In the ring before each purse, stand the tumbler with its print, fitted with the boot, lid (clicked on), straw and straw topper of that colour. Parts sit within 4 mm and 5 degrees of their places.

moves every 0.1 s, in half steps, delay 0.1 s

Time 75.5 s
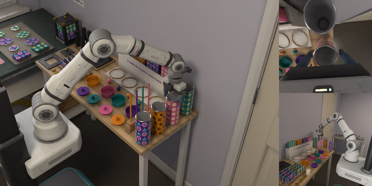C541 R544806585500600500567500426094e463704564

R500556500
R500538500
R500524500
R500510500
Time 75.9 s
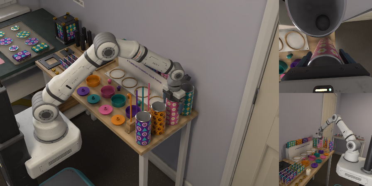C541 R544816585500600500567500426094e467708565

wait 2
R500500500500500500460
R500500500500500500460
R500500500500500500460
R500498500500500500460
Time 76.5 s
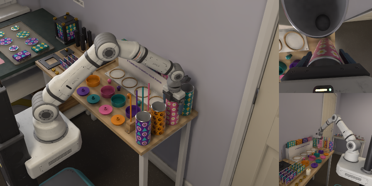C541 R544817585500600500567500426091e467709566

R500500500500500500460
R500500500500500500460
R500500498500500500490
R500500500500500500490
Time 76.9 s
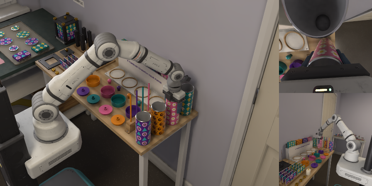C541 R544817585500600500567500426072e467709566

R498494500500500498490
R498484500
R494468506500500500500
R484450516
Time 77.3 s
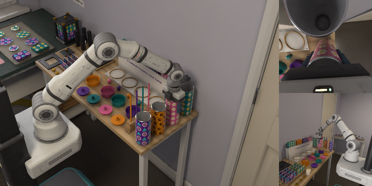C541 R544816585500600500567500426072e467708565

R467438533
R445434549
R432442560
R422454566
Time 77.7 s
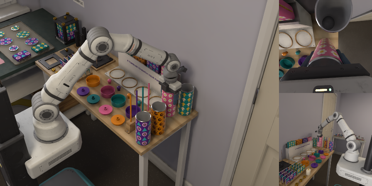C541 R537805591500600500567500426072e459701567

R414470564
R406486560
R401498557
R401504555
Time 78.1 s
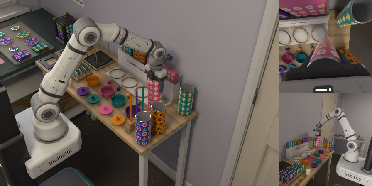C541 R519798604500600500567500426072e446693571

R399506553
R399508549
R397508549
R399508549
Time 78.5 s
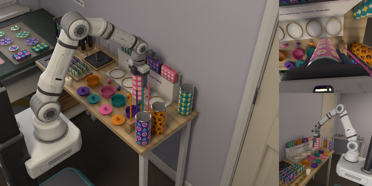C541 R498800615500600499567499426072e435688573

R399510549
R399512549
R407512544
R419512538
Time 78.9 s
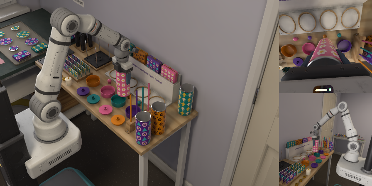C541 R477802625500600499567499426072e425685576

R441512530
R462510519
R480508509
hold
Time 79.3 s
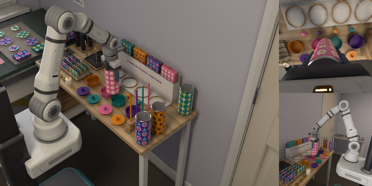C541 R464805632500600499567499426072e420684578

R500498500502500500500
R502498500
R500498500
hold
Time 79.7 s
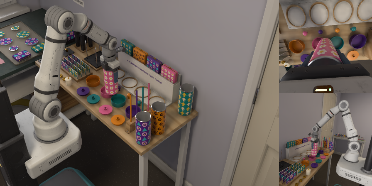C541 R463806632500600500567500426072e420684578

hold
hold
R494498506
R484500516
R473500527
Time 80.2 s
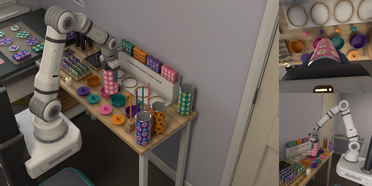C541 R462806633500600500567500426072e420684578

R467504533
R475514525
R486526512
R496534502
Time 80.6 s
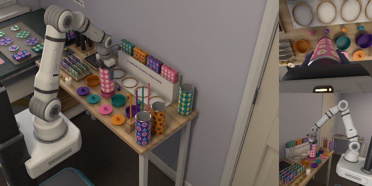C541 R457808639500600500567500426072e419685582

R498532500
R500530500
R500536500
R500534500
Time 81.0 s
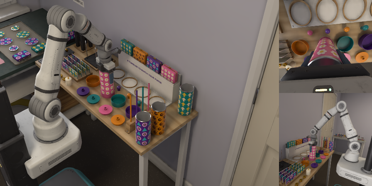C541 R457814639500600500567500426072e421687585

R500526500
R500518500
hold
R498516500
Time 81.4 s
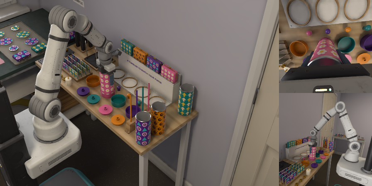C541 R457816639500600500567500426072e422688587

hold
R498514500
R498506500
R498494500
R502470498
R510444496
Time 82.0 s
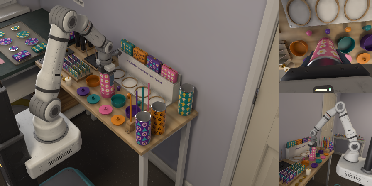C541 R457816639500600500567500426072e422688587

R532432491
R556438487
R579450478
R593464474
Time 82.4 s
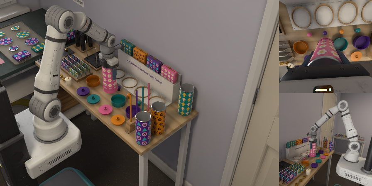C541 R463804637500600500567500426072e420685580

R599482471
R601500469
R603508467
R603512467
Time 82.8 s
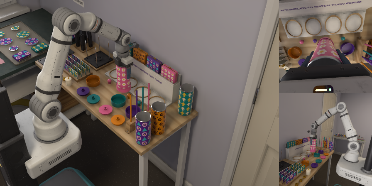C541 R483800632500600500567501426072e428687579

R601514467
R601516467
R599518467
R595518470
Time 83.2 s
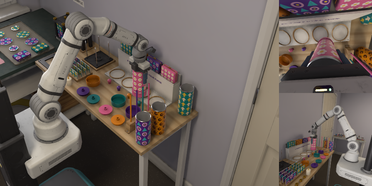C541 R504803625500600500567501426072e441693580

R583518474
R568516480
R544514487
R524510491
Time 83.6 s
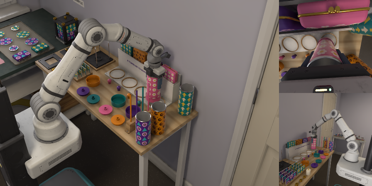C541 R522807619500600501567501426072e453701580

R510504496
hold
hold
hold
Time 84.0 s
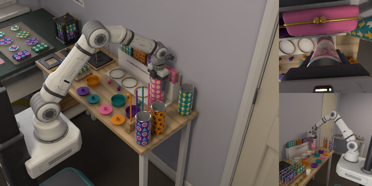C541 R526809618500600500567500426072e455702580

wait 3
R498502498
R498508498
R498514498
R500518498
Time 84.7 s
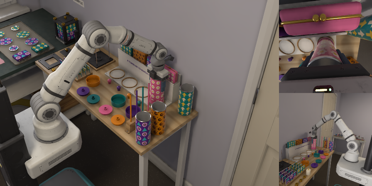C541 R525810618500600500567500426072e455703580

R500516498
R500512498
hold
hold
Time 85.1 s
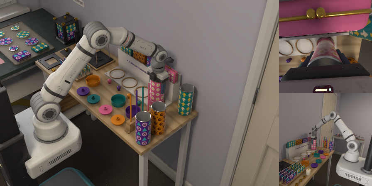C541 R525813618500600500567500426072e456704580

R498504500500500500514
hold
hold
hold
hold
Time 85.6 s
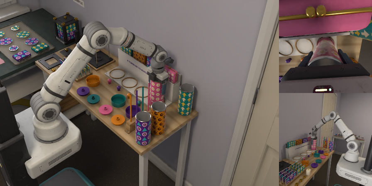C541 R525814618500600500567500426086e456704580

hold
R500494500
R500486498
R500468498
R500448500
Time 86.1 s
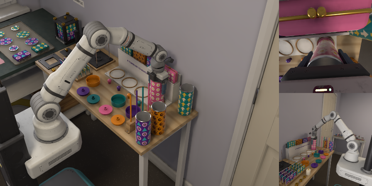C541 R525812618500600500567500426086e456703580

R500428500
R500418500
R498420492
R495434480
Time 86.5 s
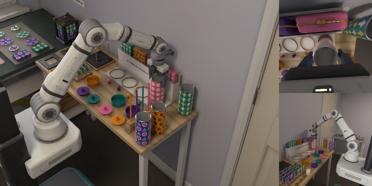C541 R525799618500600501567500426086e452699578

R493444458498500500508
R490448434
R488450418
R486452406
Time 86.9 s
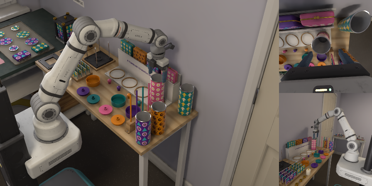C541 R524786610500600500567500426093e446693572

R483454402
R481460398
R477470397
R473482397
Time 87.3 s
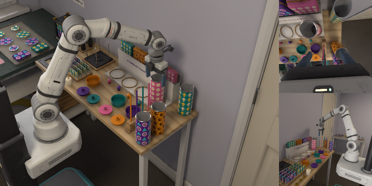C541 R521777590500600500567500426094e437686562

R469500399
R467520401
R464542409
R462558419
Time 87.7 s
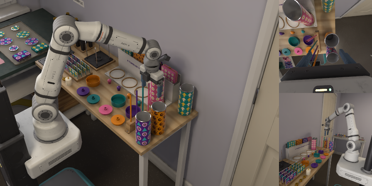C541 R514776568500600500567500426094e429682553

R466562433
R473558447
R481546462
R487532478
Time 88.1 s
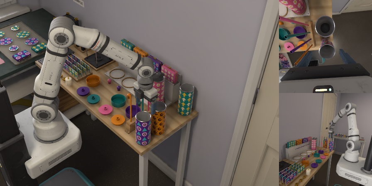C541 R507789554500600500567500426094e428681549

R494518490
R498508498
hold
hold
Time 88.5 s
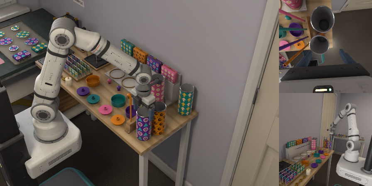C541 R506793551500600500567500426094e429682548

hold
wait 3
R500500506
R502500514
R503500528
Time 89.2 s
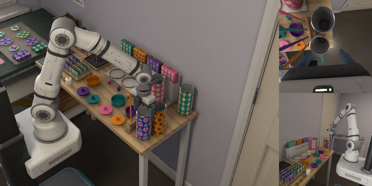C541 R506793552500600500567500426094e429682549

R503500534
R503500530
R503500520
R502500510
